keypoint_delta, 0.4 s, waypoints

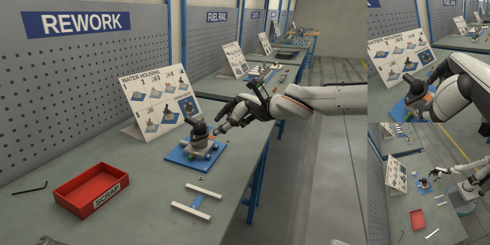R 121 355 738, -67 71 21, 16 -14 98, 38, tips 22 25 177, 22 108 178, 9 62 106, -14 57 94, -30 55 85. Base. Camera 1396, 0 43 90, 100 0 0

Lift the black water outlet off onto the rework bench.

R506519515478469549509485530t500500500i500500500m500500501r500500500l500500500 B500500500
